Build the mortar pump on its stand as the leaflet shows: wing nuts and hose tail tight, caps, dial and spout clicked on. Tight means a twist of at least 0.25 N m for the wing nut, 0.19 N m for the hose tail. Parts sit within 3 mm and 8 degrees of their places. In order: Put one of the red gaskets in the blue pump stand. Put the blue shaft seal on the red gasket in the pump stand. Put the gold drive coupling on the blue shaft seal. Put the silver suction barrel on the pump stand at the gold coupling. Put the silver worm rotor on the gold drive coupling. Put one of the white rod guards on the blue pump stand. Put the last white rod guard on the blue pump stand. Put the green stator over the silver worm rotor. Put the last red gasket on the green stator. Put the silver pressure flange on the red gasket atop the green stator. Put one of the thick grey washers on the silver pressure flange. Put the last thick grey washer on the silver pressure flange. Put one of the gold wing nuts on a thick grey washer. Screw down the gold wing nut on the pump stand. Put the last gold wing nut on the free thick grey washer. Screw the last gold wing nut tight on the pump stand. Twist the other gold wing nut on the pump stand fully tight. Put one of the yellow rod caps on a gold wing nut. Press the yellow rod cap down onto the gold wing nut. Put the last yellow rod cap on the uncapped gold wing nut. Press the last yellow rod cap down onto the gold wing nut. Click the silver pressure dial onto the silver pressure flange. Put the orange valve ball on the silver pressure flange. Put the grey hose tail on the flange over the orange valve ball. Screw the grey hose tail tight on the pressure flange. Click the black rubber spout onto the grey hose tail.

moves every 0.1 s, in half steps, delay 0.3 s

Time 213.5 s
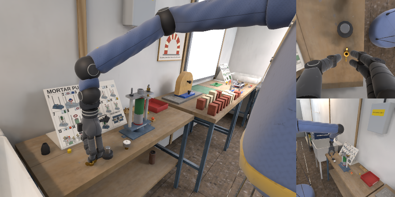C519 R449617398500600500566500425024t500476676i515523678m485522678e520475459

R501522498
R501512498
R501504498
hold
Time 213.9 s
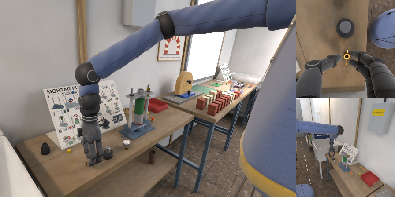C519 R449623399500600500567500426024t500476676i515523678m485522678e519480458

hold
Rt500504500i500496500m500495500
Ri500495500m500494500
Rt500505500i500495500m500494500
Rt500505500i500495500m500494500
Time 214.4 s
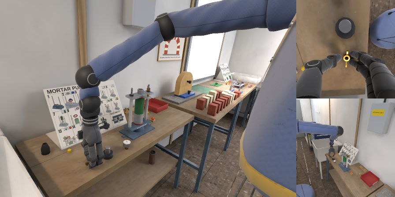C519 R450625399500600500567500426024t500476676i515523678m485522678e519481457

Rt500505500i500495500m500494500
Rt500499500i500495500m500499499
Rt500501500i500499500m500497499
Rt500507497i500496498m500493497
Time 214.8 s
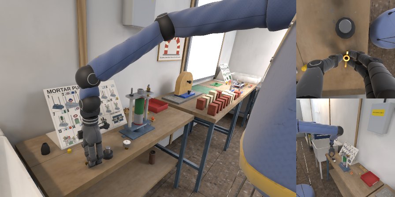C519 R450625399500600500567500426013t500481677i515517678m485517679e519481457

Rt500514495i500493497m500489496
Rt500516493i500490495m500487495
Rt500510496i500493497m500491497
R499494497
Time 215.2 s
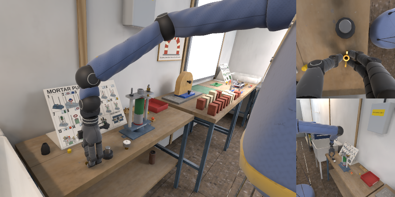C519 R450625399500600500567500426011t500482677i515515678m485515679e519481457

R501476498
R502454501500498500500
R506424510500494500500e509448517
R514402520501488498500e517428523
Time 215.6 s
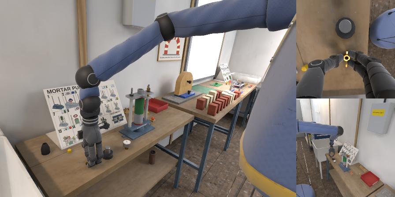C519 R450625399500600500567500426008t500483676i515514678m485515678e519481457

R523394541500478500500t500510496m500490496e534414538
R532398562500468500500t500512495i500492497m500489496
R540406576501462498500t500513494i500491496m500488495
R540408583501458498500t500514494i500490496m500487495
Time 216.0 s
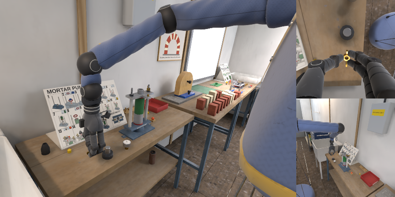C519 R451610401500600500570500429009t500483676i515514678m485515679e522470461

R543414582499458497500
R543412582499456497500e576424541
R543414582501456498500e575422534
R544412585501458498500e576424527
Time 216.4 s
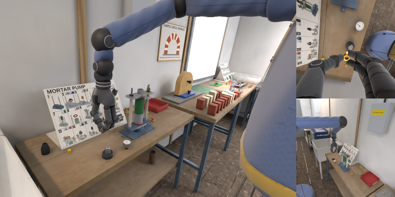C519 R459590417499600501587501450008t500484676i515514678m485515678e535451472

R543412582501458498500
R543412582501456498500
R543414582501458498500
R540416583501458498500e577442514
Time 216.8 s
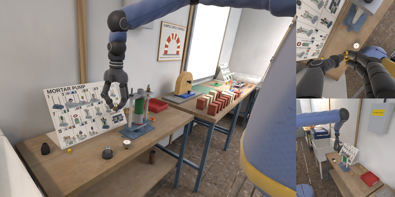C519 R468571435499600500598501480008t500484676i515514678m485515678e553434480

R540426580499460497500e570450510
R537448569499466497500e556466507
R521488540501478498500
R506522513
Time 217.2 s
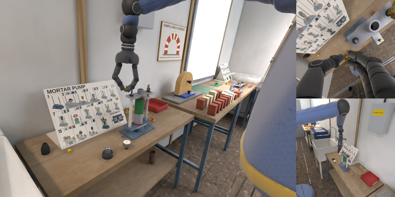C519 R478553454499600501599501513008t500484676i515514678m485515678e571420484

R499530497
R500518496t500509497i500494498m500491497
R500504496
R502498497
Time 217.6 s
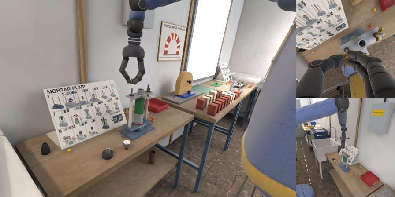C519 R483548463500600500595500530008t500484676i515514678m485515678e578417485

Rt500510496
hold
hold
hold
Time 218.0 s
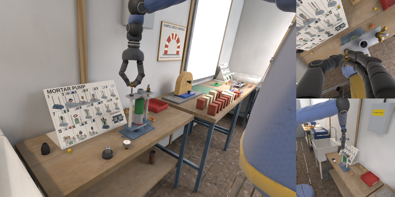C519 R483552464500600500595500530009t500483676i515514678m485515678e578418486

R498498495
hold
hold
hold
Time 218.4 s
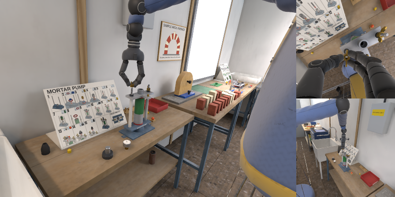C519 R483552464500600500595500530009t500483676i515514678m485515679e578418486

R503498499498500499500
R503500502494500499500
R502500501
hold
hold
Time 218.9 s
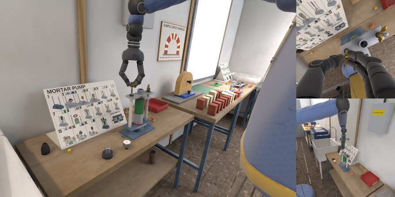C519 R483552464501600499595500530009t500483676i515514678m485515679e578418486

hold
R499498497
R499498497498500499500
R499502497
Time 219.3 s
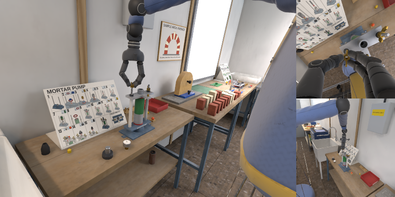C519 R483553464501600497595500530009t500483676i515514678m485515679e578419486

R499506497
R499508497
R499506497
R502502497
